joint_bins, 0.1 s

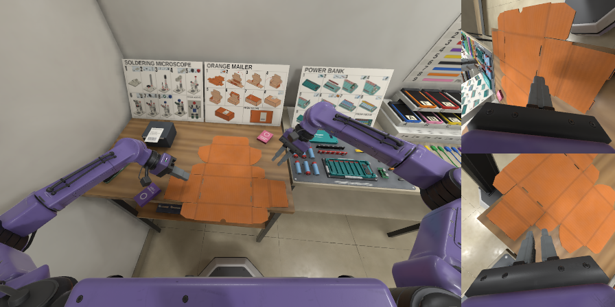R joints 86 55 89 94 -34 -94 102, 497 -184 926, -20 47 -86, 65 72 24, 17. L joints 46 67 123 108 -45 -76 42, 451 178 879, -5 -71 -71, 7 70 -71, 0. Torso joints 727. Base. Head 0 52. Camera 126 0 1436, 62 0 -78, 0 -100 0

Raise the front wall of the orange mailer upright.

127 132 128 127 136 132 131 56 120 131 129 128 144 134 110 0 128 128 128 128 128 128
